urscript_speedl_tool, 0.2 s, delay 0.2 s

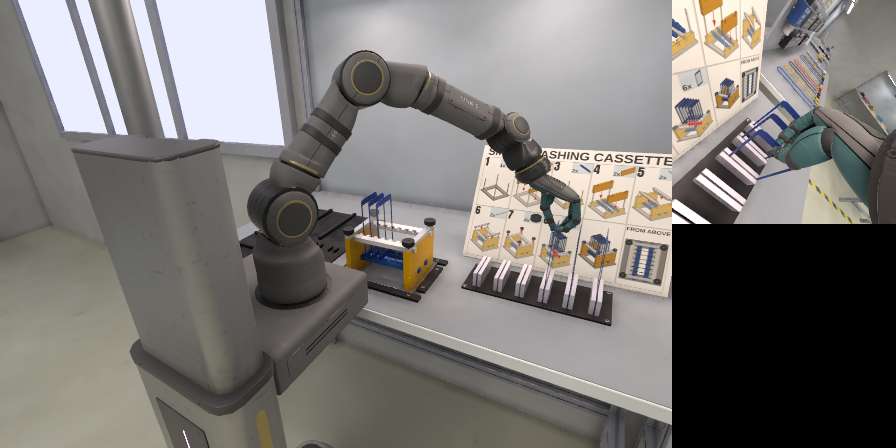R 419 347 702, 0 100 0, 83 0 -56, 0, tips 14 37 103, 17 46 104, 3 46 102. Base. Camera 502, -3 40 92, 100 8 0

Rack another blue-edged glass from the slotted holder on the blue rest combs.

speedl(in_tool([-0.001, 0.000, -0.064, 0.00, 0.00, 0.00]), a=5)
rq_move(253)
set_thumb([0.000, 0.000, 0.000])
set_index([0.000, 0.000, 0.000])
set_middle([0.000, 0.000, 0.000])
set_base([0.000, 0.000, 0.00])
